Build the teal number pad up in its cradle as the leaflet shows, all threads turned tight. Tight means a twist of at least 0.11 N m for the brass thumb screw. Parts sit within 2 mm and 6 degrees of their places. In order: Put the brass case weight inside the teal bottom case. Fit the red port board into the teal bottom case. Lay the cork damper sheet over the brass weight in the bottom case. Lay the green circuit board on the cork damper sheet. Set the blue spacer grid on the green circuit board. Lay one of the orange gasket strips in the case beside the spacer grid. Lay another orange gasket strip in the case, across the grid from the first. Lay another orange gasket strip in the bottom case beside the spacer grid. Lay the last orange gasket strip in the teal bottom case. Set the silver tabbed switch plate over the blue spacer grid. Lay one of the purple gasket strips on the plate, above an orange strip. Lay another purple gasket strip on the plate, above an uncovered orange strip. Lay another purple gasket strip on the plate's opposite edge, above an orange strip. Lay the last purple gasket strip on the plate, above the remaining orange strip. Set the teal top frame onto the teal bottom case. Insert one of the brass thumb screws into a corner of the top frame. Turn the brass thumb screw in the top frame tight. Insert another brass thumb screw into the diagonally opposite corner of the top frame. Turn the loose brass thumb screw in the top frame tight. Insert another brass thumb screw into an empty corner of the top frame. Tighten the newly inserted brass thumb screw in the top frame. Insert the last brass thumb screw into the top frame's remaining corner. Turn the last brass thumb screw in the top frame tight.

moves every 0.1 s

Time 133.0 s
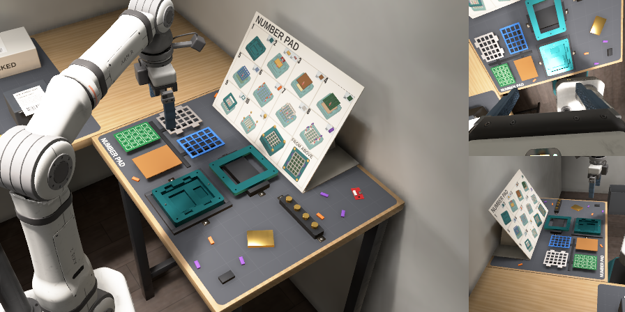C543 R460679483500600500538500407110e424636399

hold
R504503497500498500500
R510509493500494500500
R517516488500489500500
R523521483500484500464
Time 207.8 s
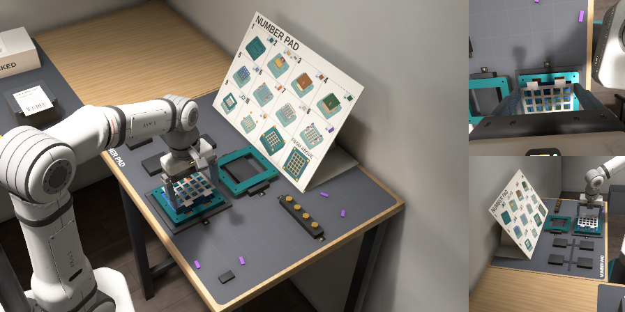C543 R476729467511599493417505444102e424636398

R501509496
hold
hold
R500500501
hold
hold
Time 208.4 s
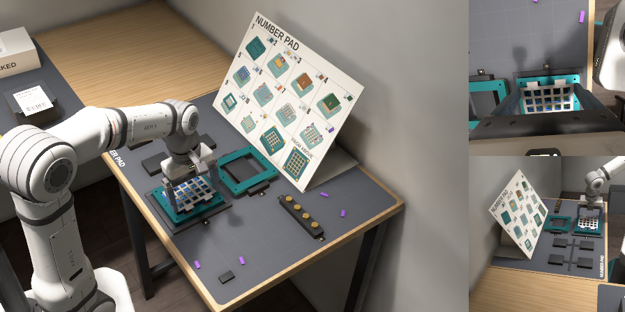C543 R476731466511599492417505444102e424636399

hold
R500499501500501500500
R499500501
R498502502502500499500
R498505503504500498500
R498505502504500498500
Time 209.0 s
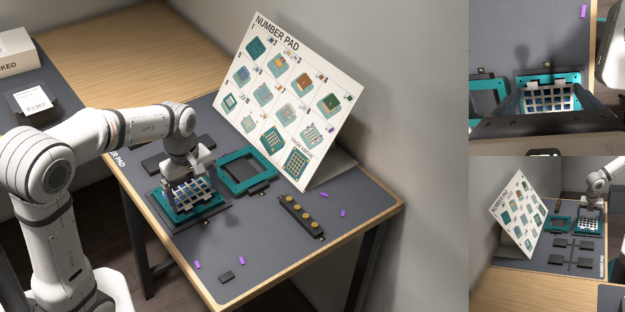C543 R476733467513599495417509445102e424636398

R499505501504500498500
R499503499
R499502498
R500502499499500502500
R500502500497500505500
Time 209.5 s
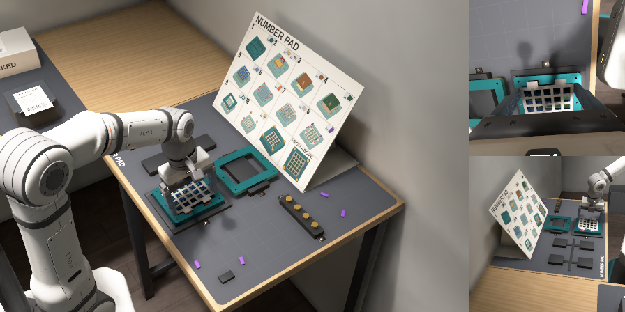C543 R475734467513599497417509445102e423636397

R500503501497500506500
R500503501497500505500
R500503501498500504500
R500502501499500504500
hold
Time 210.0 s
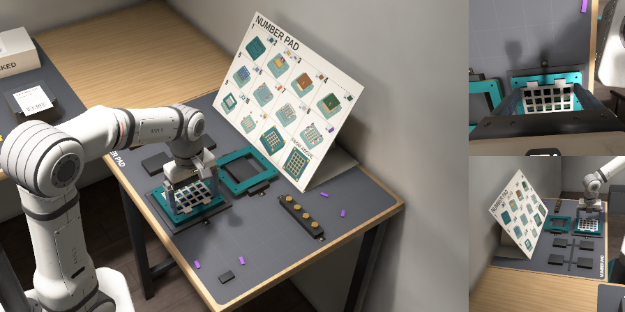C543 R475736468505600493417500445102e427636402

R499501501
R499500501
hold
hold
R500500500501500500510
R500500500501500500506
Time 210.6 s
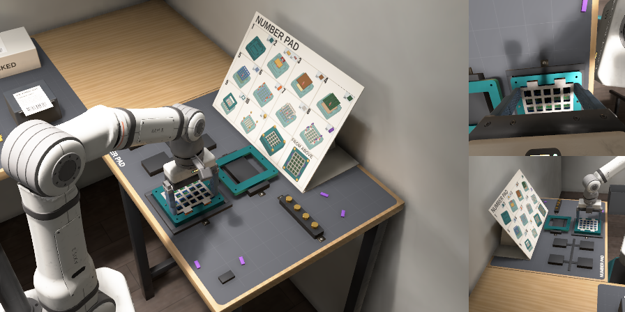C543 R475736468504600494417500445102e427636402

hold
hold
hold
hold
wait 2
R501491500500493500500
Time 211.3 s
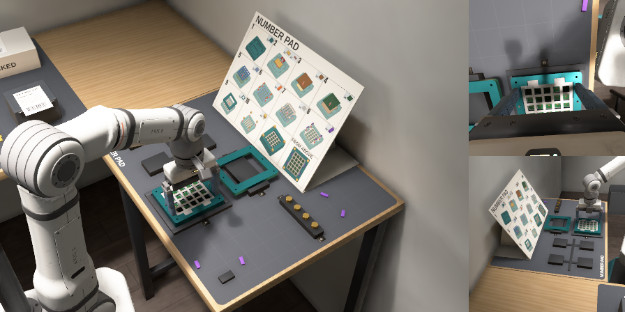C543 R475736468504600494417500445108e427636402

R504482500500485501500
R517479500500477501500
R532482500501471501460
R546488499501468501460
R553494498500467501460
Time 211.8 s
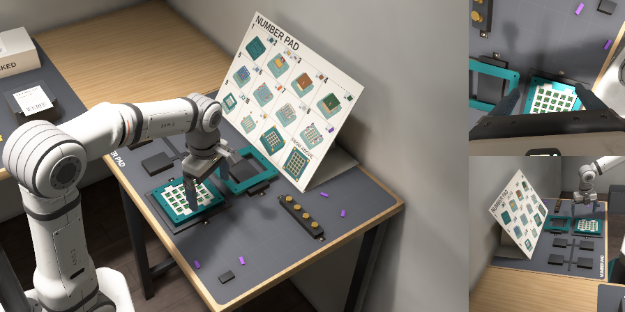C543 R487727468505600497447500415103e429636402

R557499498500466501460
R557500498500466501460
R557500498500467501460
R557500498500467500460
R557500498500467500460
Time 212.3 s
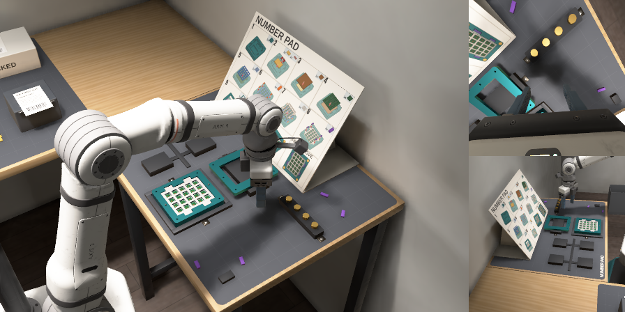C543 R517727466503600500505500400058e445640412

R557500498500466501464
R557501498500466501500
R557501498500467500500
R557501498500467500500
R555504498499467501500
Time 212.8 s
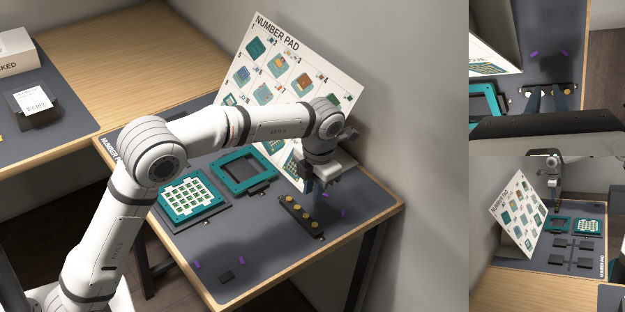C543 R547727465501600501561500421022e467650419

R548512498499467500500
R538519498500466500500
R522522499500466500500
R510523499499469500500
R501517500499478499500
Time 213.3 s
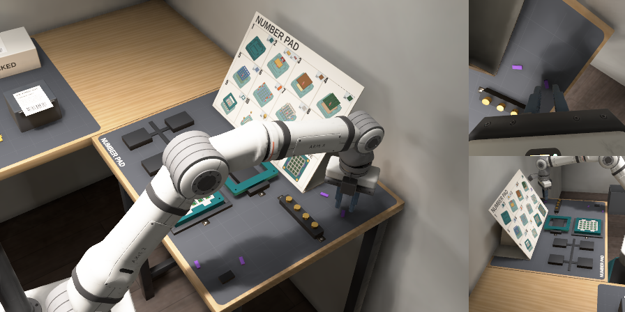C543 R564736464500600500595500469022e482661423

R500511500500489500500
R499505500500496500500
hold
hold
hold
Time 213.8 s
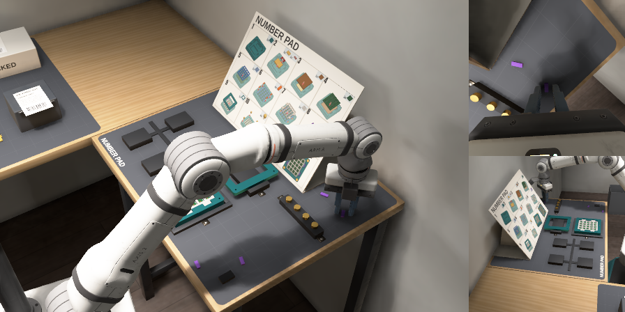C543 R564739464500600500598500479022e483662424

R500503500500504500500
R500506501501507500478
R500506501
R500502500500502500500
hold
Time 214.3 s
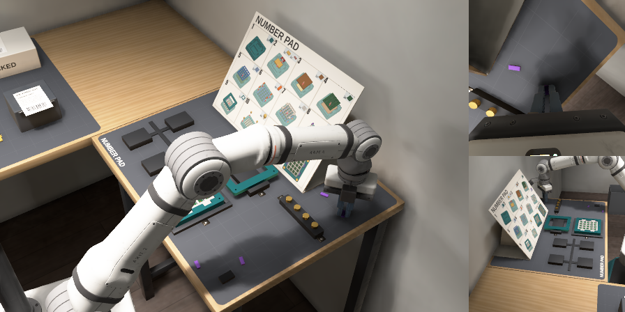C543 R564741464500600500596500473008e483662424

hold
hold
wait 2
R500490500501502499500
R499480500501505499500
R492471500502508499500
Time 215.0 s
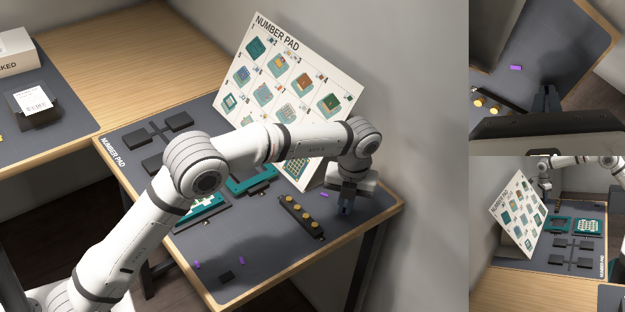C543 R564737464501600501595500469007e482661423

R482469501503510499500
R463474502503511499500
R447484503503511499500
R439493503503511499500
R437498503503511499500
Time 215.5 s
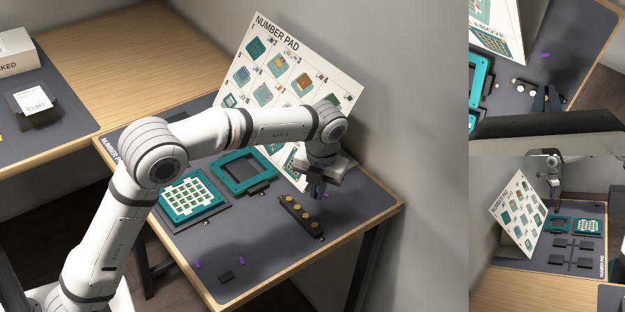C543 R544727465504600506587499451007e462647417

R437500503502511500500
R438500503502511499500
R439499502503511499500
R438499502503511499500
R438500503502511499500
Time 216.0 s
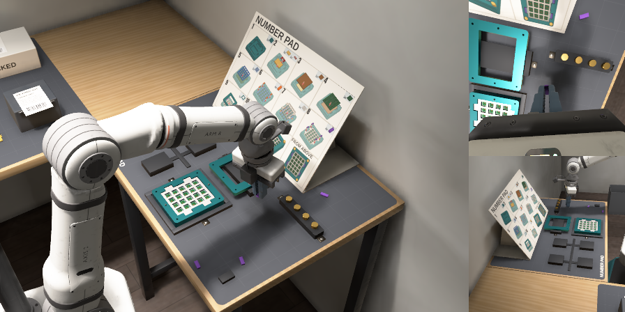C543 R511727467508599510576500435007e437638407

R440501503502510498500
R446502502502510498500
R455504502502511499500
R469508502502511499500
R481512501502510498500
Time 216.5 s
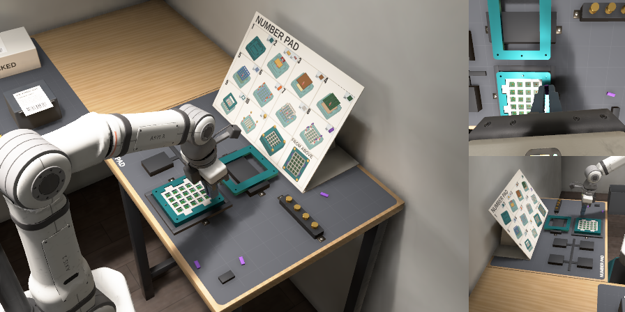C543 R485729468514598511561500421007e422636395

R491512500502507499500
R498510501501504500500
hold
R500502500
hold
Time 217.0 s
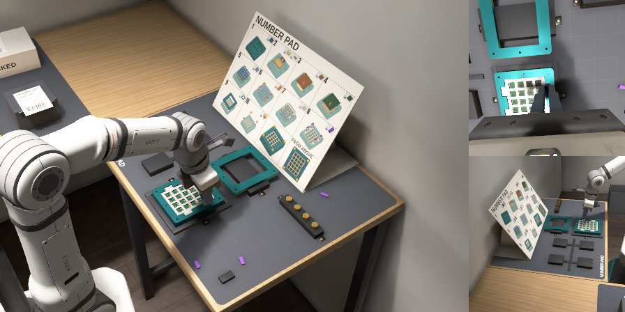C543 R483733469516598511556501417007e422636395

R500500500
hold
R501500500
R501500499
R501502499
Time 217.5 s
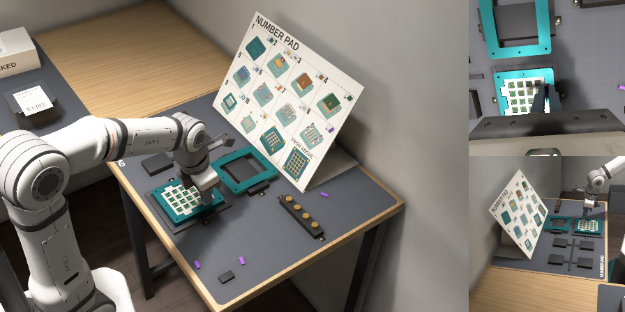C543 R483733469516598511556501417007e422636395

R501505500
R500506500
R500505500
R499503499
R499502499499500500500
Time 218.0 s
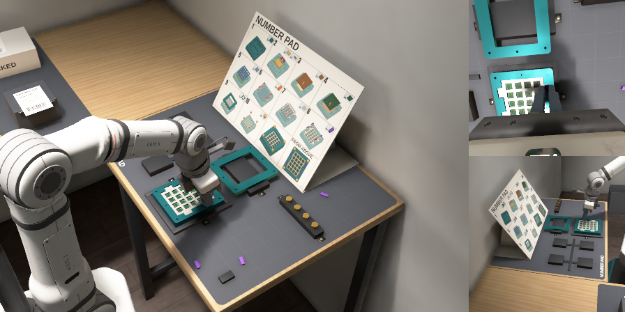C543 R483736468516598511556501417007e423636396

R499501499497500504500
R499501499494500509500
R500501499492500511500
R500501499493500510500
R500501500496500506500
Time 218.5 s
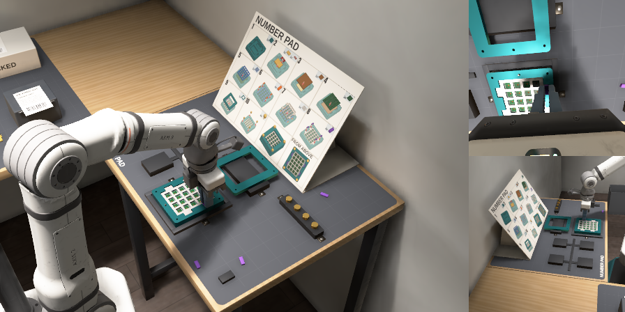C543 R483736468502600502556500417007e428636402

hold
R499500500
hold
R499500500500500501510
R500500500500500501506
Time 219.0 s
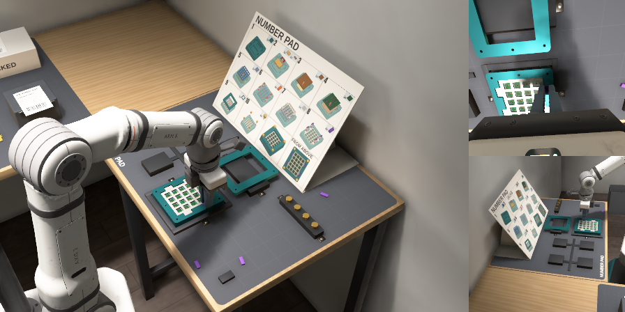C543 R483736468501600501556500417007e429636403

R500500500
hold
hold
hold
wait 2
R500491500499503500500
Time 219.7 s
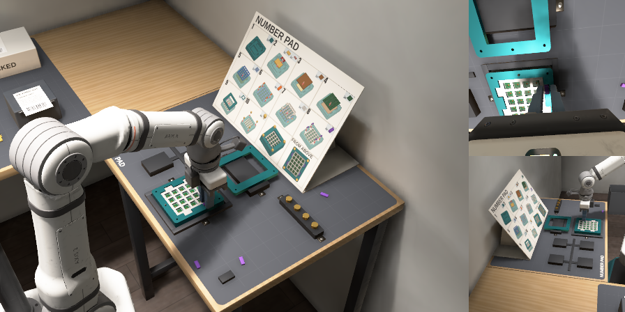C543 R483736468500600500556500417013e429637403

R503482500499508501500
R516478500499512503500
R531481500498516504509
R547488500498517504500
R558494500498518504500
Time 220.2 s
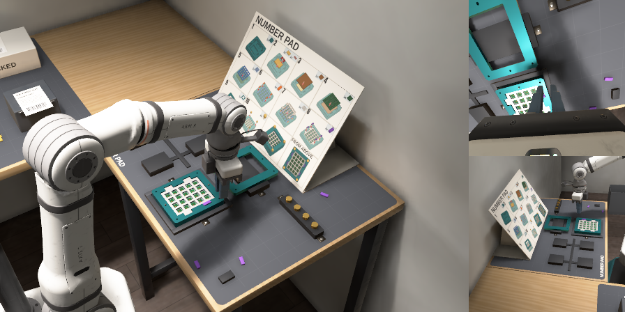C543 R494727468495600498536500407017e435638407

R563498500499518504500
R564500501499518504500
R563500501499517504500
R564500501499517504500
R564500501500517503500
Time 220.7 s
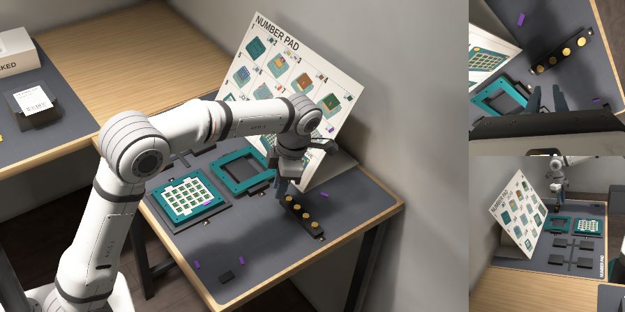C543 R528727468486599500504500400022e460647419

R563500502500518503500
R563503505500518504500
R558506510501518504500
R533513520501517504500
R506518528501517503500
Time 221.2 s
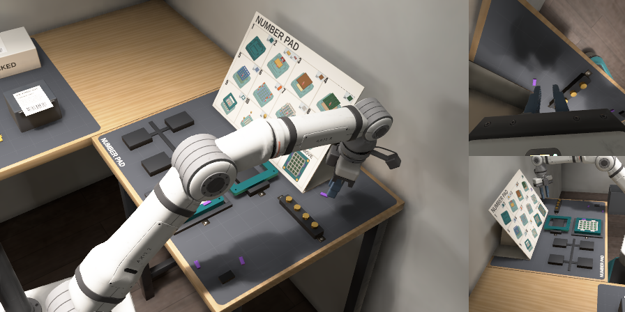C543 R557730472479597506472500404022e486666426

R493520525502517503500
R493519515502517503500
R496515507502512502500
R498510503501506501500
R499505500
